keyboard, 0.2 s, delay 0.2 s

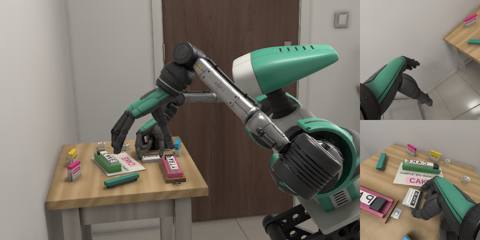R -115 486 1485, 9 89 -44, -98 1 -18, 35, tips 15 13 124, 15 81 126, 6 43 74, -10 40 66, -22 39 59. L -88 301 988, 0 100 -1, 100 0 4, 96, tips 15 12 123, 21 -106 124, 4 -106 125, -13 -107 122, -28 -104 102. Camera 501, -1 24 97, 100 3 0

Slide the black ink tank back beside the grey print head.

R> d1 r7 i4 j1 x17 thumb 0 6 -1 index 0 -5 -1 middle 0 0 -1 ring 0 0 -1 little 0 0 -1
